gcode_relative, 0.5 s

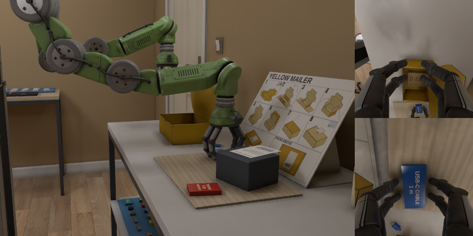R 619 -317 801, 0 0 -100, -99 -14 0, 61, tips 18 -39 147, 18 39 146, -18 39 146, -18 -38 146. L 566 170 961, 0 -8 -100, 100 0 0, 28, tips 19 22 146, 18 -22 146, -18 -22 146, -18 22 147. Base. Camera 159 -1356 1123, 28 94 -18, 96 -28 0

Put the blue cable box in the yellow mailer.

T1 G91 G1 X0.0 Y0.4 Z-0.5 A0.0 B0.0 C0.0 S51.1
T1 M100 (thumb) 0.0 5.3 -0.1
T1 M100 (index) 0.0 -4.9 0.4
T1 M100 (middle) 0.0 -4.9 0.2
T1 M100 (ring) 0.0 5.3 0.2
T2 G91 G1 X0.0 Y0.0 Z0.0 A0.0 B0.0 C0.0 S27.7
